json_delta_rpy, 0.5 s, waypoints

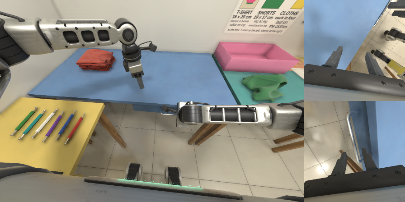R 401 -111 748, 49 0 -87, 87 0 49, 39. L 480 92 904, 5 -14 -99, -96 -29 -1, 60. Base. Head 5 52. Camera 115 7 1226, 61 5 -79, 9 -100 0

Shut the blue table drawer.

{"right": {"position": {"x": -57.2, "y": -37.6, "z": 68.1}, "rotation": {"roll": 0.3, "pitch": 9.4, "yaw": -1.4}, "grip": 0.58}, "left": {"position": {"x": -65.6, "y": 41.5, "z": 25.6}, "rotation": {"roll": -0.1, "pitch": 0.7, "yaw": 11.4}, "grip": 0.61}, "base": {"forward": -0.1, "left": 0.0, "turn_left": 0.0}}
